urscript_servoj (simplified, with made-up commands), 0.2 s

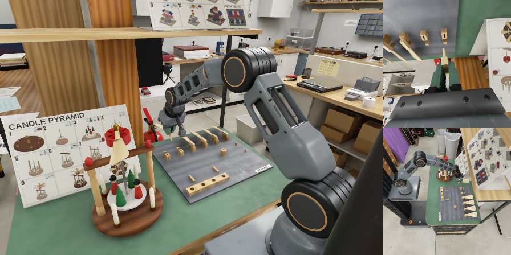R joints -8 40 83 0 33 -1, 660 86 179, 39 5 -92, -16 99 -1, 11. Torso joints 586. Base. Camera -103 389 622, 78 -42 -47, -47 -88 2
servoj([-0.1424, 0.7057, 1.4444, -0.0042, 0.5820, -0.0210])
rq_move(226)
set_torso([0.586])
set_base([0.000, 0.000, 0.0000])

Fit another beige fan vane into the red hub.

servoj([-0.2182, 0.5922, 1.5151, 0.0334, 0.6208, -0.1213])
rq_move(255)
set_base([0.000, 0.000, -0.0001])
